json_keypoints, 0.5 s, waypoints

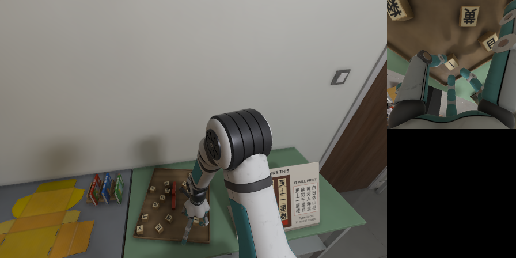R 457 66 51, 0 0 -100, -36 -93 0, 40, tips 0 -28 147, 112 -37 129, 16 22 146, -17 23 147, -113 -36 129. Base. Camera 28 170 876, 80 -16 -58, -20 -98 0
{"arm": {"points": [456.3, 66.3, 170.6, 467.3, 94.1, 50.6, 446.0, 38.3, 50.6], "thumb": [0.0, -28.0, 146.6], "index": [112.4, -36.6, 129.5], "middle": [16.2, 22.1, 146.2], "ring": [-16.6, 22.7, 146.8], "little": [-112.8, -36.4, 129.2]}, "base": [0.0, 0.0, 0.000]}

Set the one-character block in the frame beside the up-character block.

{"arm": {"points": [457.5, 65.1, 154.6, 466.9, 88.4, 34.6, 449.0, 41.5, 34.6], "thumb": [0.0, -23.0, 146.6], "index": [112.6, -36.7, 129.2], "middle": [13.2, 19.2, 146.2], "ring": [-13.6, 18.7, 146.8], "little": [-112.8, -36.3, 129.2]}, "base": [0.1, 0.0, 0.000]}
